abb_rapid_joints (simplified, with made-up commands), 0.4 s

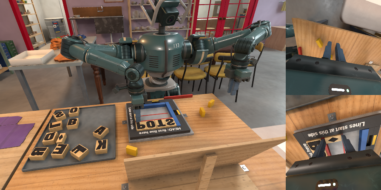R joints 117 47 -119 117 -77 75 152, 399 -190 43, 0 0 -100, -100 -3 0, 52. L joints 134 58 -124 119 -69 85 -36, 382 260 115, 0 1 -100, 100 2 0, 14. Torso joints 317. Base. Camera 978 -230 482, -86 10 -50, 13 99 -2
T_ROB_R: MoveAbsJ [117.0,46.9,-118.5,117.3,-77.2,74.8,152.4], v10, fine, tool0;
T_ROB_R: g_MoveTo 51.9;
T_ROB_L: MoveAbsJ [133.8,58.5,-124.0,118.9,-69.3,84.6,-36.2], v10, fine, tool0;
T_ROB_L: g_MoveTo 13.8;
Set_torso [316.5];
Set_base [0.0,0.0,0.0];

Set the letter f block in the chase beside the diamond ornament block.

T_ROB_R: MoveAbsJ [119.6,49.0,-117.4,114.5,-74.1,78.5,144.6], v100, fine, tool0;
T_ROB_L: MoveAbsJ [133.6,58.4,-124.1,119.0,-69.5,84.4,-36.1], v10, fine, tool0;
Set_torso [318.4];
